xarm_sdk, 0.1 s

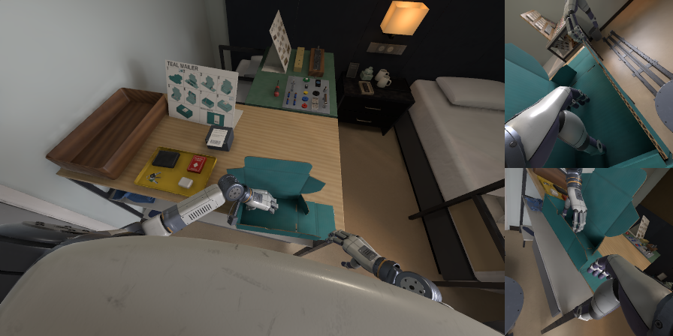R 253 -266 927, 6 20 -98, 76 62 18, 73, tips 15 3 125, 21 90 125, 4 91 125, -12 91 122, -28 93 108. L 362 28 896, 9 -1 -100, -9 100 -2, 91, tips 15 7 124, 21 -98 126, 5 -100 125, -13 -99 122, -27 -98 106. Base. Head 11 57. Camera 115 14 1603, 53 11 -84, 20 -98 0
right.set_servo_cartesian([252.9, -266.4, 926.7, 169.9, -6.3, 130.3])
right.set_gripper_position(646)
right.move_thumb(15.1, 2.8, 124.6)
right.move_index(20.7, 90.1, 125.3)
right.move_middle(3.8, 91.3, 125.2)
right.move_ring(-12.3, 91.4, 121.9)
right.move_little(-27.6, 92.7, 107.9)
left.set_servo_cartesian([361.6, 27.8, 895.8, -179.1, 5.0, -174.5])
left.set_gripper_position(803)
left.move_thumb(15.4, 6.7, 124.2)
left.move_index(21.1, -98.1, 125.6)
left.move_middle(4.7, -99.9, 125.4)
left.move_ring(-12.8, -99.3, 122.0)
left.move_little(-27.3, -97.5, 105.8)
base.move(0.0, 0.0, 0.0)
head.move(11.4, 57.4)

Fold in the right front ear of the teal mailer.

right.set_servo_cartesian([203.2, -257.9, 924.5, 171.2, -3.0, 134.2])
right.move_thumb(15.2, 2.4, 124.3)
right.move_index(21.1, 90.7, 125.1)
right.move_middle(3.7, 90.5, 125.1)
right.move_ring(-12.3, 91.6, 121.9)
right.move_little(-27.5, 92.8, 108.3)
left.set_servo_cartesian([358.4, 31.8, 878.3, -180.3, 4.1, -175.3])
left.set_gripper_position(670)
left.move_thumb(14.4, -3.3, 125.2)
left.move_index(21.9, -97.2, 125.2)
left.move_middle(6.2, -98.1, 127.1)
left.move_ring(-12.7, -99.5, 121.9)
left.move_little(-28.2, -99.2, 105.8)
base.move(0.0, 0.2, 0.0)
